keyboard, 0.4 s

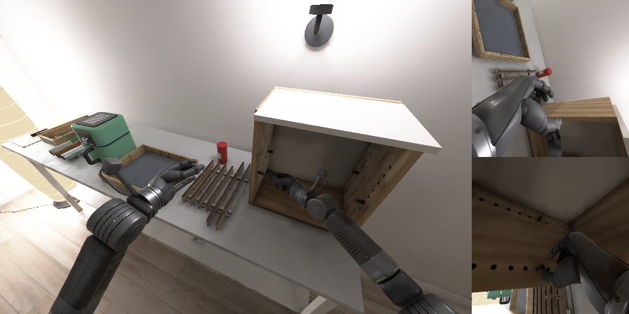R 135 489 500, -91 0 41, 37 42 83, 13, tips 15 27 124, 15 67 125, 6 44 74, -10 40 66, -21 39 60. L -112 321 367, 82 0 57, 52 -42 -74, 44, tips 15 -17 124, 21 -76 126, 4 -76 125, -13 -77 122, -28 -79 109. Base. Head 0 38. Camera 641, 0 62 79, 100 0 0

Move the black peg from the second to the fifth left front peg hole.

R> a20 r3 w7 z3
